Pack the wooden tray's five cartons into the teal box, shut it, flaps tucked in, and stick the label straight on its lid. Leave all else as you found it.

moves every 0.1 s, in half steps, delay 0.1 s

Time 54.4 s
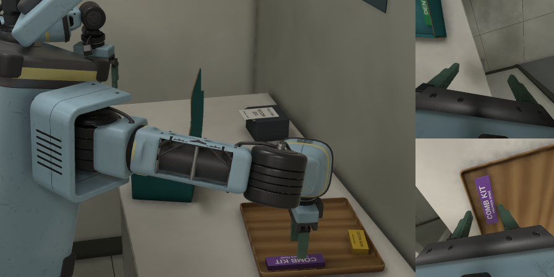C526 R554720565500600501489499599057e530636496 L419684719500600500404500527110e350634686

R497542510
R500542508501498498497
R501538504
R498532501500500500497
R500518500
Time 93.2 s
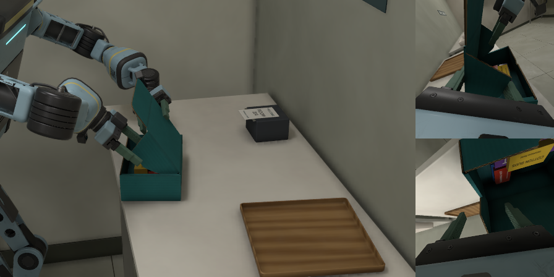C526 R460698640575566498504498600087e422640568 L465699686515521403418558500071e401672791

R459442498476478519500
R469434498469466525500
R484440498465458530500e490412491
R497444503469454533500
R504444509476452535500
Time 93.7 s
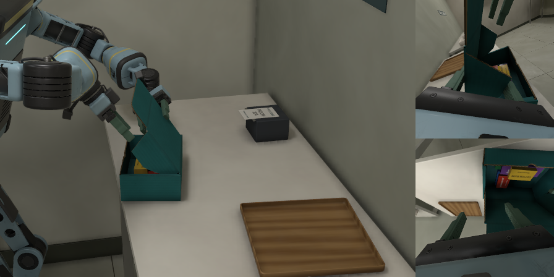C526 R452685640563577499479519596087e421623566 L465699686515521403419558500071e401672791

R510442523485446533500
R517442538492442529500
R525444548493442527500
R527448555490442528500
R528462557488442530500
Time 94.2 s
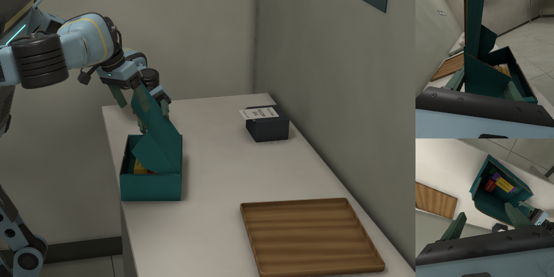C526 R457668649533594512426518565087e418611566 L465699686515521403419558500071e401672791

R527478553486444529500
R524494550486448531500e536506584
R525504548486450531500e535510596
R524520543487452532500 L498504501501500498500
R522534541488456530500 L496506501502500494500
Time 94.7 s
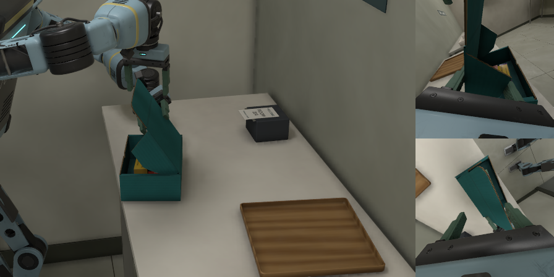C526 R463664661501600508403499524087e428611587 L465699686515521403419558500071e401672791

R515540529492470523500 L494510500500500492500
R509538515495484511500 L494512500501500488500
R503524503 L494512500501500488500
R500508500500498500500 L494510500502502492500
L496508501501502496500
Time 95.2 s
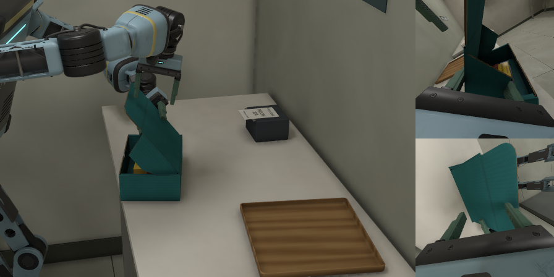C526 R466673668483598500402483501087e432619604 L463701686517519403425566499071e399675791

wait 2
L500504500502500501500
hold
R502502501
hold
R502502501
hold
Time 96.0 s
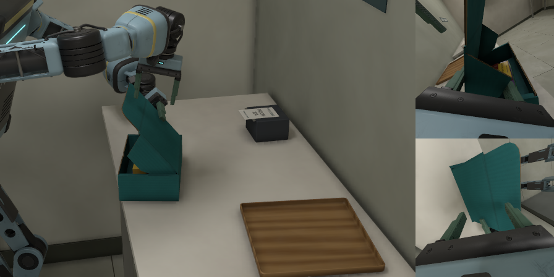C526 R466673668483598500402483501087e432619604 L463701686517519403426567500071e398675791

hold
R494512498
R486522498500498500500
R480524497
R480520499
R479524501e499504487
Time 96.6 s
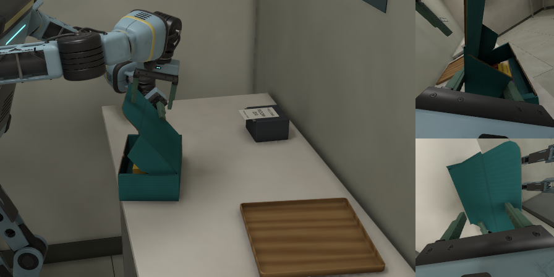C526 R464677668483598500402483500087e432621602 L463701686517519403426567500071e398675791

R479530501e500506492
R484536500e500512492
R490540499 L502496501
R498542499
R504540499
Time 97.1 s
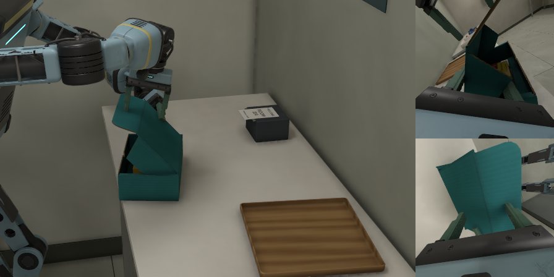C526 R459684668482598500402482500088e432623600 L463702686517519403426567501070e398675791

R511540499
R515536498
R519530499
R521526499
R521522499
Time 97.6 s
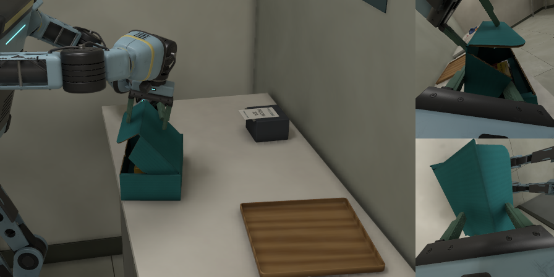C526 R461692668481598500402481500088e433628601 L463702686517519403426567500070e398675791

R519518499501500498500
R513516499499500510500
R509518498498502522500
R506518500499500529500
R504516499501500529500
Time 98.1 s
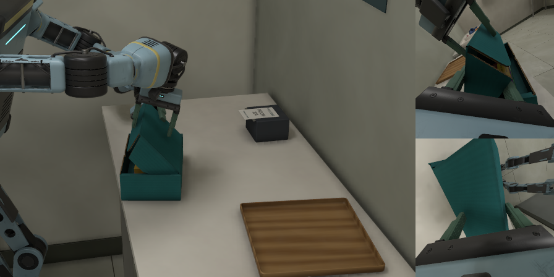C526 R463696668475597500403475500088e433633606 L463702686517519403425567500070e398675791

R502512501500500516500
hold
hold
R501506498
L498500499502502499512
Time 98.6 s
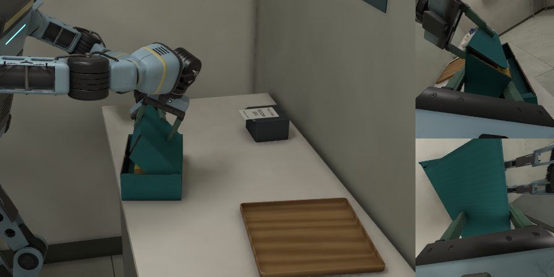C526 R464697668459591500409459500088e433637613 L463702686518519403425566499070e398675791

R501506498500502500500
hold
hold
L501500502
L500498516
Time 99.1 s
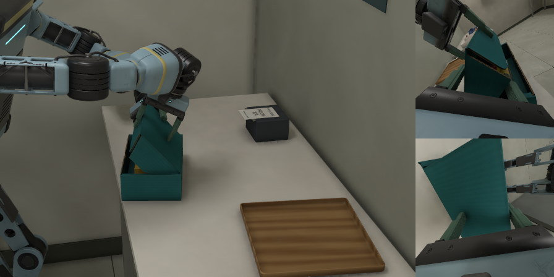C526 R464698668460592500408460500088e433637613 L463702686517519403426567500082e398675791

L499494537501498498500
L499490566501492496500
R501506498 L503486590504486493500e445484545
R499510498499500496500e501494490 L518488598508476486500e440480546
R496514499499500489500 L534494592509466480500e443486537
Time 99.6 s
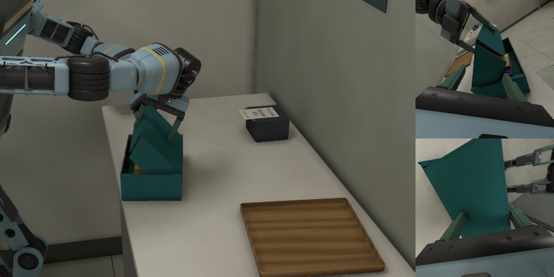C526 R464698668460592500408460500088e433637613 L463700703526521406429570496082e390672798

R492522498499500479500 L550498571511458476500e454500519
R488528497501500471500 L558504548512454472500
R486532496500500467500 L563506535512454472500
R486536496501500465500 L567508530512454472500
R488536497501500465500 L573506530512456470500
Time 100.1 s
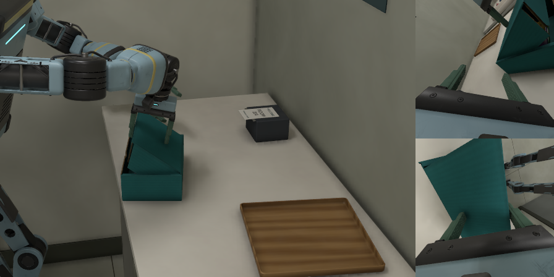C526 R461703668484599500401484500089e433633603 L478700718565518426453586480082e380673803

R490534497500500467500 L579504531512456472500
R492528498500500475500 L582504534512452476500
R494522498500500484500e500494494 L584502535515450481500
L581502532518450486500
R498508499500500500500 L575502528519450491500
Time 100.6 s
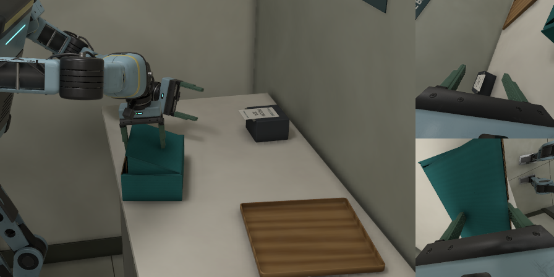C526 R459709668510599501401510500089e432631597 L499701727593508463483596478082e386681794

L572502525520450495500e553524442
L568502524521452497500e551528431
L562502525524454496500e550524426
L554500523522456494500e549518426
L541500517517466492500
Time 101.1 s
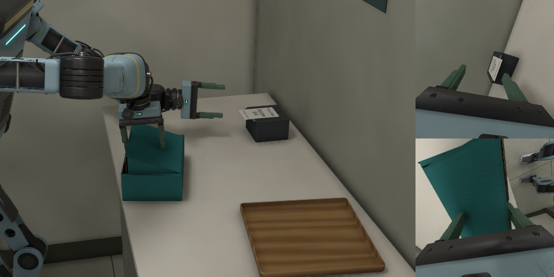C526 R459709668511599501401511500089e432631597 L516701734600506504495599491082e400686779

L528500512512478493500
L513500506
hold
L500500500500500500500
hold
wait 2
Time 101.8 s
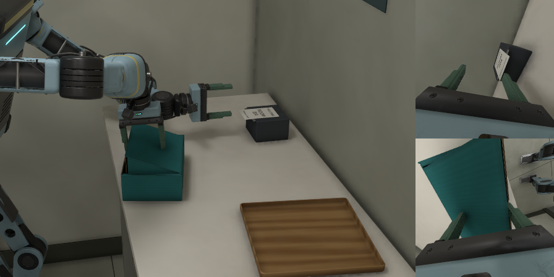C526 R459709668511599501401511500089e432631597 L522701737598500522500600500082e406688769

L502502499
hold
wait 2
R494506498499500502521 L504514501500500500460
R488506499 L510530501500498500460
R488506499 L516548500500498500460
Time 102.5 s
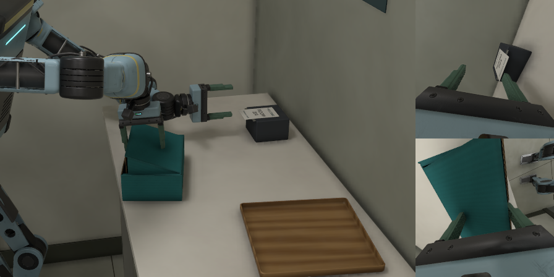C526 R459709668511599501401511500089e432631596 L522701737598500522500600500082e406688768

R490504499 L521554499500500500465
R492506500499500504500 L524546502
R494510500498500506500 L526530505
R494514500500500508500 L528514505
R494516500499500510500 L530506506
